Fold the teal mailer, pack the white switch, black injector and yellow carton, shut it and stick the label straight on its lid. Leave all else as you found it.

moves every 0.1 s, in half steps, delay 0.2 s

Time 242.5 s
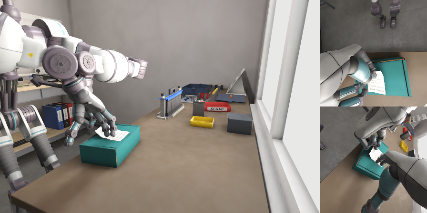C515 R444565385508595471539523589119t521471642i530645644m506646644e342468323 L444565420567574500573434517000t519449652i526438654m509445579e467514524

L500500500
Ri501502500 L502492499
R502514499494500502500i502502500 L504484499
R502514499i502502500 L506478500
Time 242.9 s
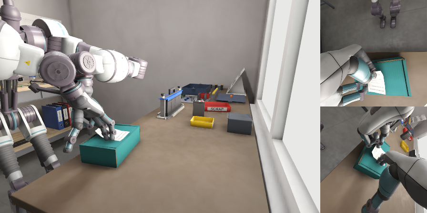C515 R444567385509596473539521590119t522471642i528644644m506646644e341470323 L444565421567574500573434517000t519450652i526438654m509444579e467514524

Ri502503499 L508478499
L512480498
L514482497t511469486
Ri503503499 L515482499499500498500
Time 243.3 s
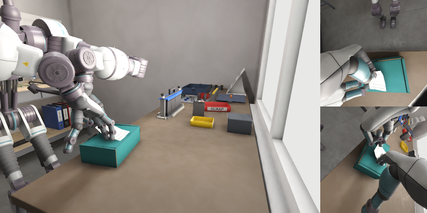C515 R444567385510596474538520590119t522471642i529644644m506646644e340471322 L445560420567574499573434517000t519450652i526438654m509444579e467511524

Ri503504499 L513480499500502496500
L509480501500504494500
Ri503504498 L504482500496504491500
L498490505494506483500
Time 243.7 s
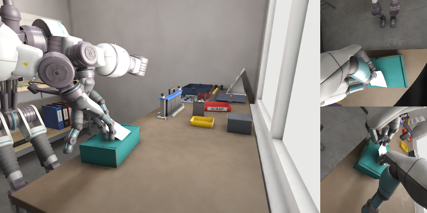C515 R444567385510596474539520590119t522471642i529645644m506646644e340471322 L447556420569572499572432517000t519450652i526438654m509444579e468509524

L493496509493508475500
L489500511492510473500t512469486i506531484
L489502511491512471500
L489504511491512471500
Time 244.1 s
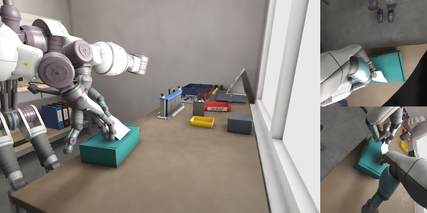C515 R444567385510596474539520590119t522471642i530645644m506646644e340471322 L447554421576565494565426517000t519450652i526438654m509444579e468508525

L489504511493510475500
L493502505494506485500
Ri503503499
L502500499
